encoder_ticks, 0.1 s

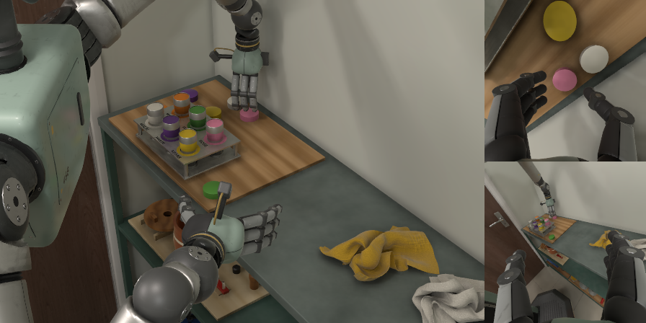R joints 14 40 0 141 -72 10 167, 385 -43 318, 15 94 -30, 97 -19 -13, 126, tips 0 -75 145, 23 74 147, 0 74 147, -23 74 147. L joints 118 46 140 72 23 36 38, 374 732 69, 0 0 -100, 16 99 0, 59, tips 0 39 145, 23 -38 147, 0 -38 147, -23 -38 146. Torso joints 807. Base. Camera 481 -1030 1122, -6 81 -58, 100 6 -2
2208,2498,2053,3647,1230,2161,3943,126,0,-75,145,23,74,147,0,74,147,-23,74,147,3395,2574,3635,2869,2307,2452,2480,59,0,39,145,23,-38,147,0,-38,147,-23,-38,146,807,0,0,2048

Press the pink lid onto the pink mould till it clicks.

2208,2498,2053,3646,1230,2160,3943,126,0,-75,145,23,74,147,0,74,147,-23,74,147,3333,2579,3653,2841,2342,2432,2510,59,0,38,145,23,-37,147,0,-37,147,-23,-38,146,807,0,0,2048
